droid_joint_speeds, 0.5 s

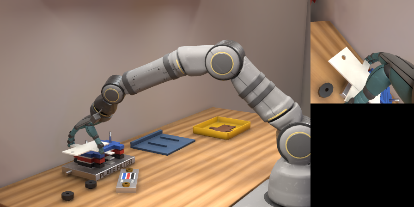R joints -22 37 -7 77 -14 31 25, 627 153 906, 2 -4 -100, 100 3 1, 81, tips 13 -19 98, 18 99 98, 4 98 101. Torso joints 476. Base. Camera -305 1116 1337, 57 -79 -22, -81 -58 0

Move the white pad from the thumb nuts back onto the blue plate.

[0.52, 0.21, 0.22, -0.45, 0.25, 0.16, -0.54, 0.00, 0.000, 0.000, 0.000, 0.000, 0.000, 0.000, 0.000, 0.000, 0.000, 0.000, 0.000, 0.000, 0.000]
